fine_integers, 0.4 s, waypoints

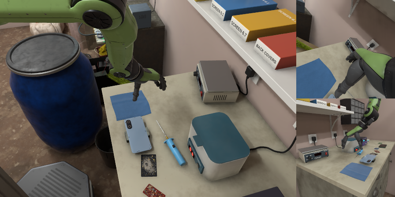R 412 -452 116, 2 -1 -100, 92 -38 2, 96, tips 15 -12 123, 21 106 124, 4 106 125, -13 107 122. Camera -139 -774 728, 61 35 -71, 50 -87 0
41223,-45186,11565,25940,17320,104,9600,1497,-1194,12310,2110,10565,12424,396,10618,12530,-1254,10669,12163

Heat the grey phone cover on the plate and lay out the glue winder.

26924,-50191,5675,28424,12047,-1575,9600,1493,-1193,12310,2112,10562,12425,393,10616,12531,-1256,10666,12164
